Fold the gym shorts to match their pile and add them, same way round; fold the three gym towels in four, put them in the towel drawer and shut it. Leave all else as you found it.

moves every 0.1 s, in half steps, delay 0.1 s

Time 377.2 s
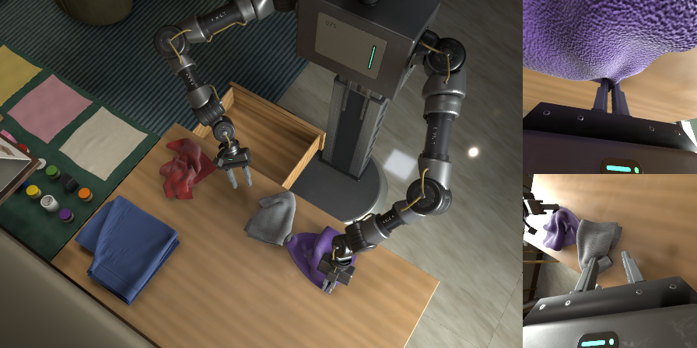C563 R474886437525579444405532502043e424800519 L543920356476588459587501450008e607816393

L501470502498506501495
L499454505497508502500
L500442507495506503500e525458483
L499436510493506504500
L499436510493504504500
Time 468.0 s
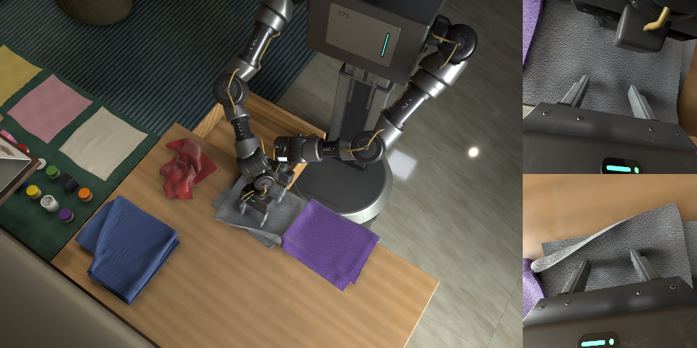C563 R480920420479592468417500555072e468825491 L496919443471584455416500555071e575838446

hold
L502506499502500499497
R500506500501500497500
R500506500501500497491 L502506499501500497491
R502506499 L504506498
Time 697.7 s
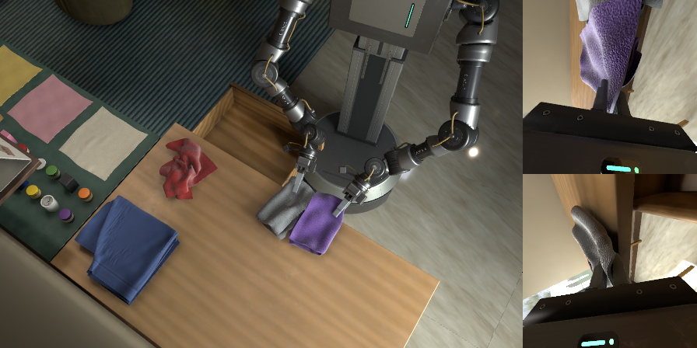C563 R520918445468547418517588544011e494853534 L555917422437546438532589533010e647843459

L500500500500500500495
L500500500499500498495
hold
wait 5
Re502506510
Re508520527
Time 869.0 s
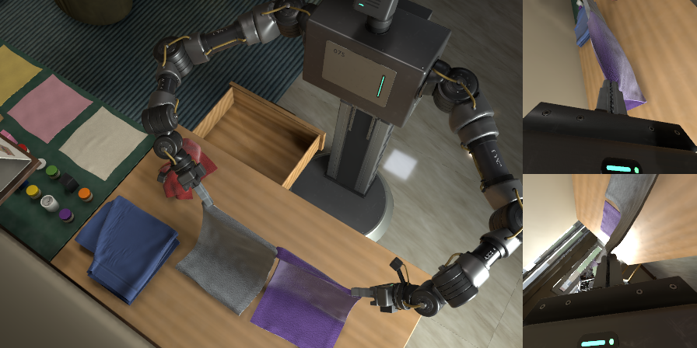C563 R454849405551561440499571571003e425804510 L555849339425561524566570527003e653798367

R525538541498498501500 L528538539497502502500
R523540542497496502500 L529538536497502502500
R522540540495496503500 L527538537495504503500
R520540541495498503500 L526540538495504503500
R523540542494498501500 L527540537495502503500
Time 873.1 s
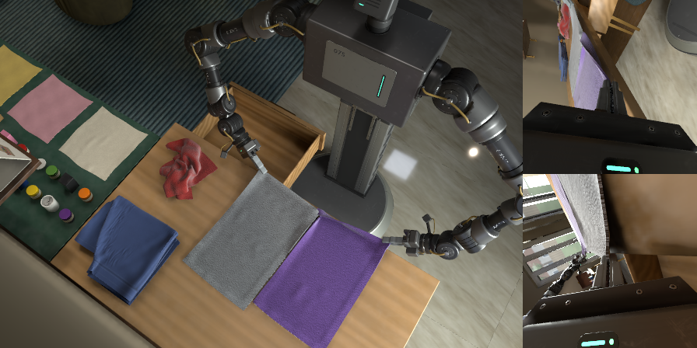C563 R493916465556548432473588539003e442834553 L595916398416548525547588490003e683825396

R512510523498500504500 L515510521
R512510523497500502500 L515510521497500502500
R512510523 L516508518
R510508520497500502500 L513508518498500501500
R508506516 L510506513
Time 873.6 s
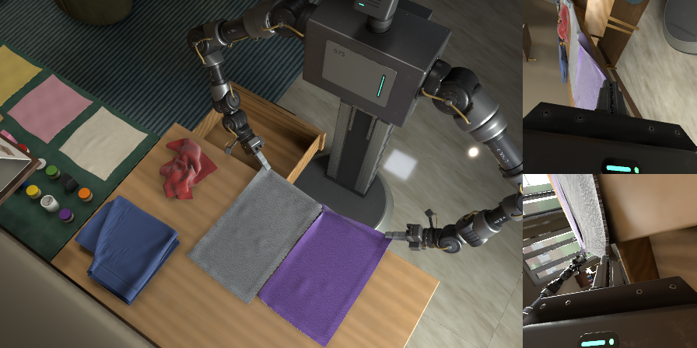C563 R497919471555547431471588537003e444836556 L598919404415547524545588488003e685826399

R505504511 L508504509
R502502508
hold
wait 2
L500498500498500501513
L504496500498500501517
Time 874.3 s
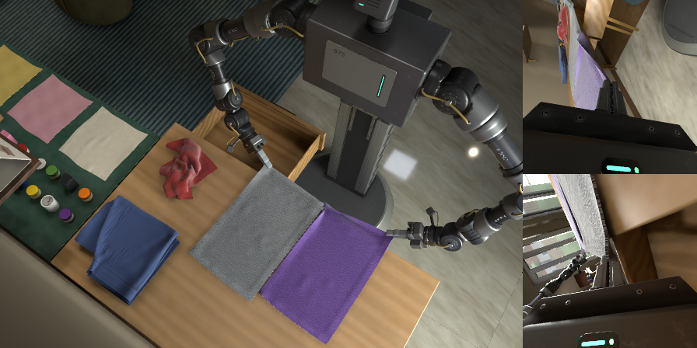C563 R498919472555547431471588537003e444836557 L599919405415547524545588488003e685827399

L523488495
L541476487502498499511
L544464480505494497500
L540454473508488493506
L529446471509482492500
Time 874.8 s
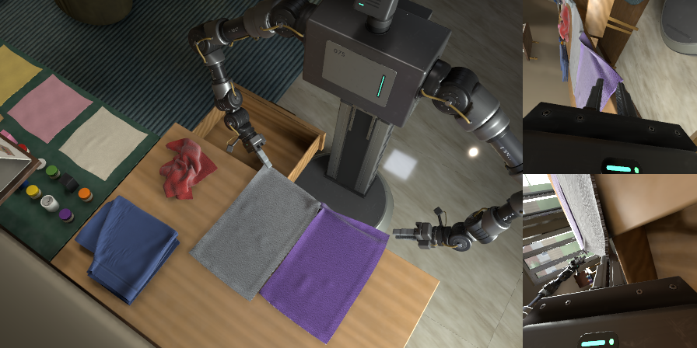C563 R497919472555547431471588537003e444836557 L608912401415548521548587492030e691818399

L520444471511480491500
L508454479509476492500
L500466484506470491503
L497474488506466491500
L495474489505466490500
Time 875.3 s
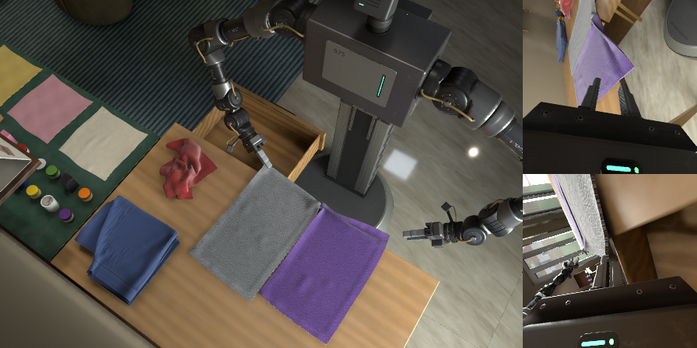C563 R497919472555547431471588537003e444836557 L610902396416554507554584509033e697806400

L495476489505466490500
R500500500500498500500 L495478489505466490500
L497480488505466490500
L495482489505468490504
L495484489505468490500
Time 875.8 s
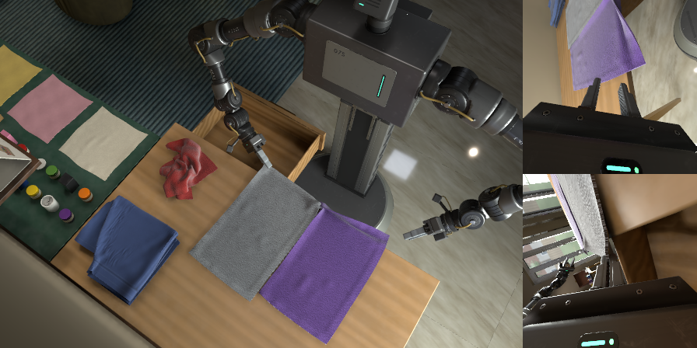C563 R497919472555547431471588537003e444836557 L609896393423562485556577530033e699801401

L495486489505468490505
L497488490504466488500
L497490490504466488507
L497492490505466490500
L495494489506466491500
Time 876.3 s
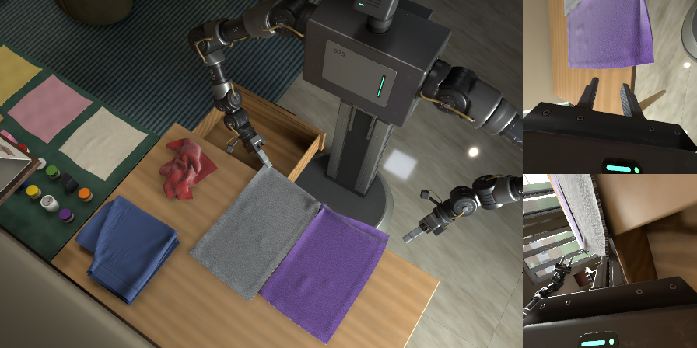C563 R497919472555547431471588537003e444836557 L608893390437570467552570550040e699803402

L497494490507468496500
L494494490507468500500
L492496491510468505500
L491496489511468510503
L491496489510468513500
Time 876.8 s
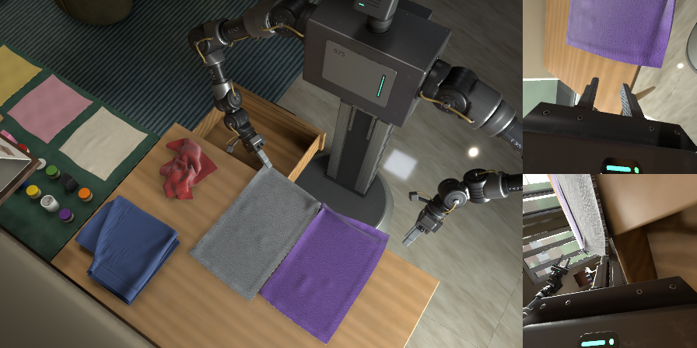C563 R497919472555547431471588537003e444836557 L607891387449574456534564568040e697810402

L491496489510470513500
L489496490511470514500e489522497
L489496490513468513500e487522494
L488496488512468512500
L488496488512470512500
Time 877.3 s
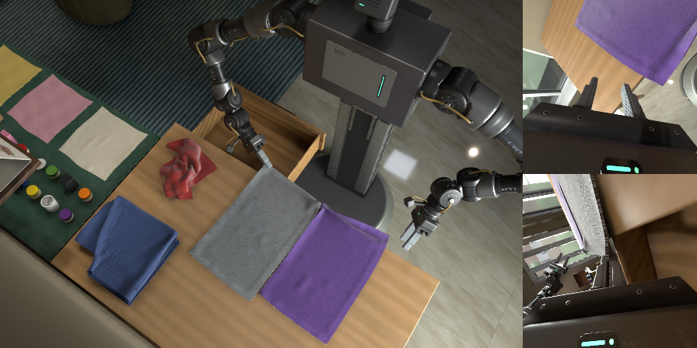C563 R498919472555547431471588537003e444836557 L604890385454573450506559581043e695816402

L490496487510470513500
L489498490510468513500
L489498490512468512500
L487498489512468512503
L487498487512470512500
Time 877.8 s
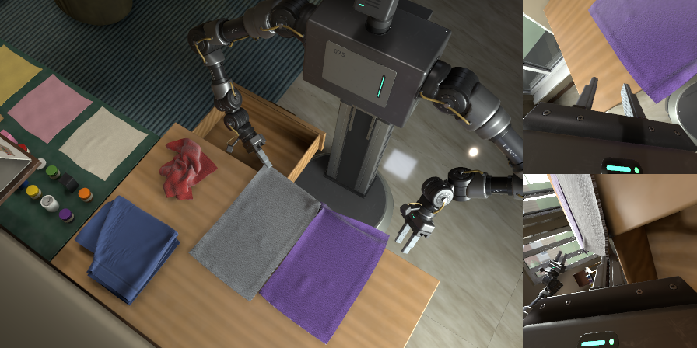C563 R497919472555547431471588537003e444836557 L601890382461574445476549584043e691823402

L486498488512470512500
L487498487510468513500
L487500489511468514500
L487500489511468514500
L487498487512470512500
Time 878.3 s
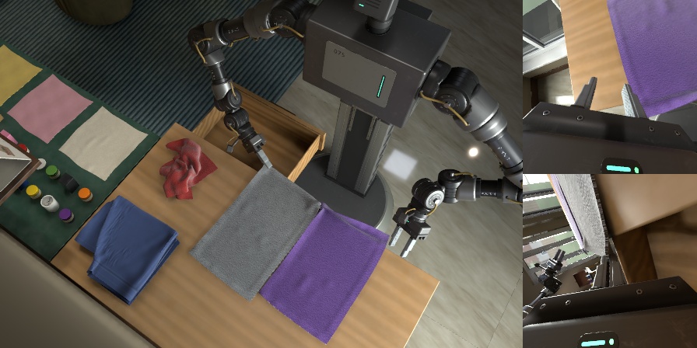C563 R497919472555547431471588537003e444836557 L598889379468576443448536577046e686830402

L484500486512470512500e474504476
L483500487512470512503e472484458
L483500492511474510500e469456434
L489498493507482508500e466426418
L501500497505490504500e471430429
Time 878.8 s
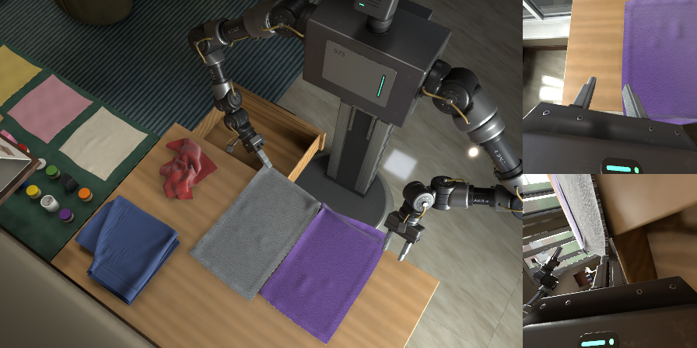C563 R497919472555547431471588537003e444836557 L593889375475578443427523564049e678822389

L505502501503496501500e476458456
Le477480474
Le478490479
Le470488474
Le459486467
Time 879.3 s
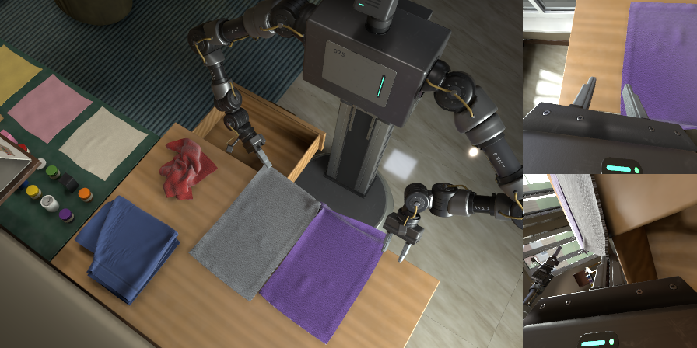C563 R497919472555547431471588537003e444836557 L594889375476579443424521562049e674817384

Le446484458
L498500501e429482449
L492502507502496503500e386478424
L498496497502490503500e357468416
L506494487500490500500e390472443
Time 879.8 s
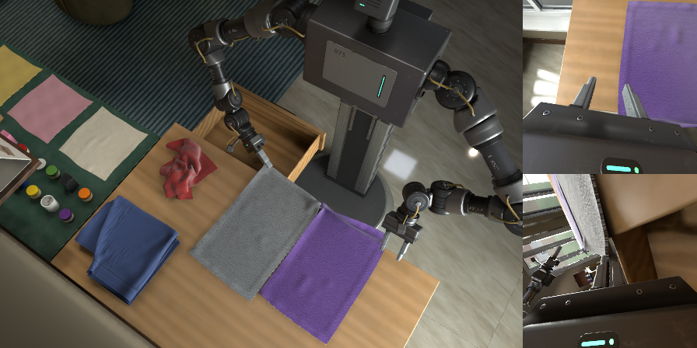C563 R498919472555547431471588537003e444836557 L592890377474579444423518562049e658814373

Le448486476
hold
hold
hold
hold
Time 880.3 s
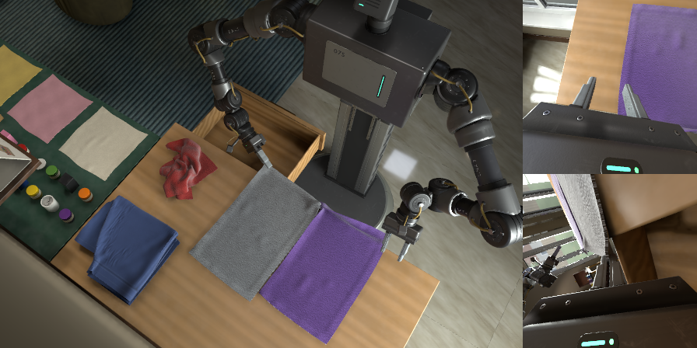C563 R498919472555547431471588537003e444836557 L593889375477579443421519559049e652812370

hold
L500500500
R502498499 B500500499
L500500500 B500500498
R501500497 L496500500e474530504 B500500496
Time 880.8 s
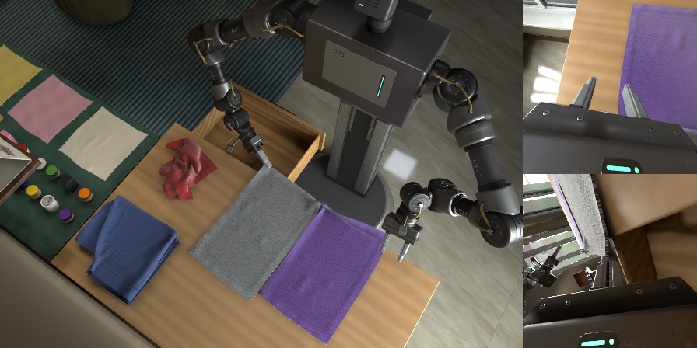C563 R498919472555547431471588537003e444836557 L593889375477579443421519559049e651812370

R501500497498498501500 L493500500500502500500e471530506 B500500494
R500500496 L493502500 B500500493
R501500494500498500500 L493500497 B500500492
R503500493500498500500 L494498499 B500500490
R505500492500496500500 L494498499500502500500 B500500488
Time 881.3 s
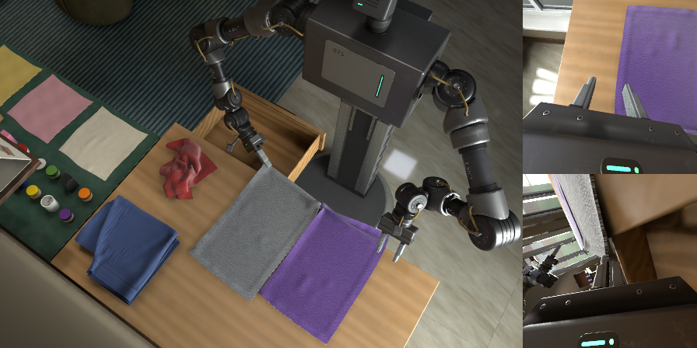C563 R497919473554547430471588537003e445836559 L588889375475579444423519561049e643816368

R503500491 L559578591526492488500e608616600 B500500487
R502500489500496500500 L561580592e632638624 B500500486
R507498488498494501500 L552556566518492490500 B500500485
R510498486499494503500 L525522529508498497500 B500500484
R508500484501494502500 L494508512 B500500483
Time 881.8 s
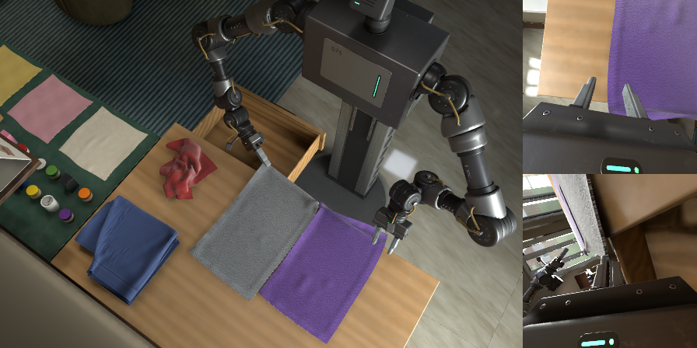C563 R497919474553547430471588537003e448837563 L588899387478586454426516565049e652834380

R505502479500492500500 L481504509501502502500 B500500482
R504502479499492498500 L480504510503502500500 B500500480
R508500481500492500500 L484502515502502503500 B500500479
R511498481500492500500 L487502516502502503500 B500500479
R511498475500492500500 L492502512501502502500 B500500479
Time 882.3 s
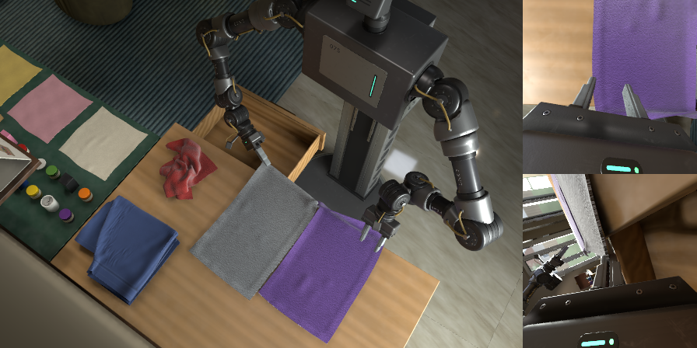C563 R496919475553547429472588538003e451839567 L576900389473586458431513571049e640836376

R511500475500492500500 L490502506 B500500478
R507500475498492501500 L487502509501502502500 B500500477
R510500475500490500500 L487502512501502501500e484512501 B500500476
R509498475500490500500 L488502514503502500500 B500500475
R512498475500490500500 L491500511501502501500 B500500475
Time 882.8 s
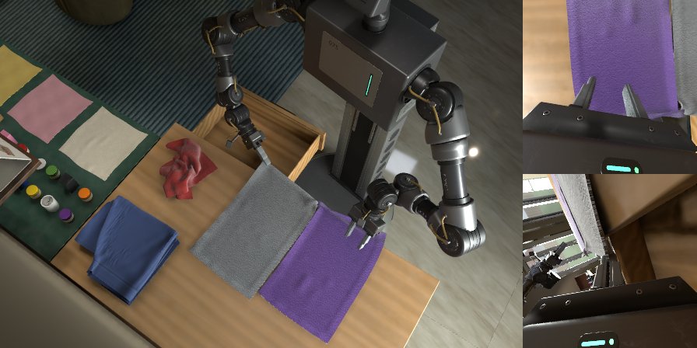C563 R496919475552547429472588538003e456841571 L564901393468587462439511578049e625838372

R510500473499490501500 L494500506 B500500475
R512500470500490500500 B500500475
R513500471500490500500 L499500501 B501500475
R511500472500490500500 B501500475
R509500471500490500500 L500500500 B500500475
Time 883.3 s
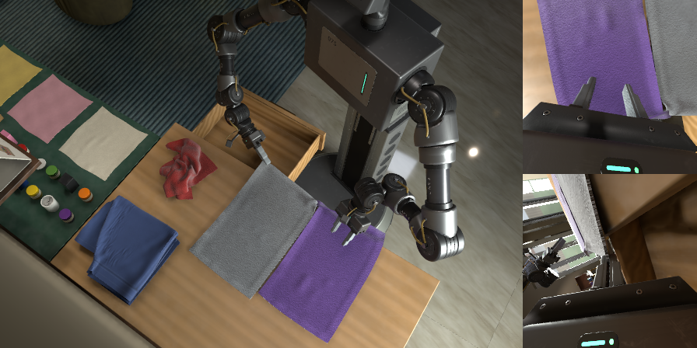C563 R496919476552547429473588538003e460844574 L552901396463587466447511584049e612838368

R511500470500490500500 B500500475
R512500471499490502500 L503498500 B500500475
R513500472499490502500 L502498497 B500500476
R511498471500490500500 L504498495 B500500477
R510498472500490500500 L506500492498498499500 B500500478
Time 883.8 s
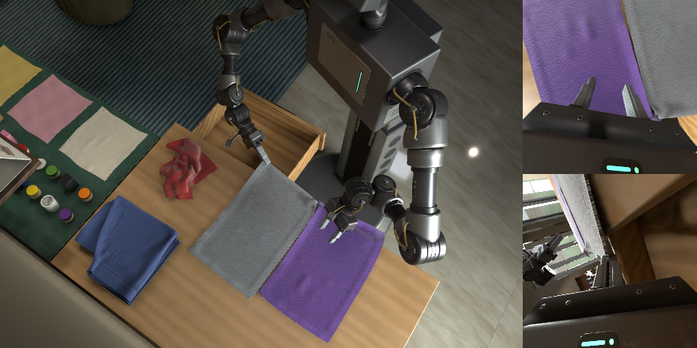C563 R496919476552547428472588538003e464845575 L542901398461587469455511589049e600838365

R511500473500490500500 L506500492 B500500477
R510500473500490500500 L504498493 B500500478
R510500476500490500500 L504498493 B500500479
R508498475499490502500 L507498488498498499500 B500500480
R510500476500492500500 L509498484 B500500481
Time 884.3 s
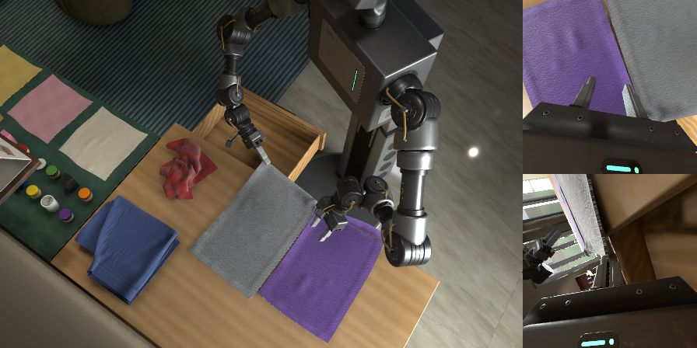C563 R496919476552547429472588538003e468846575 L534901399459587471462512592049e590837363

R509500475500492500500 L510498483498498499500 B500500482
R510500478500492500500 L510498482498498499500e507486492 B500500483
R509500480499492502500e488496471 L509496482496498498500 B500500484
R508500480500492500500 L509496482496498498500e506488492 B500500486
R505498480500494500500 L509496482 B500500487
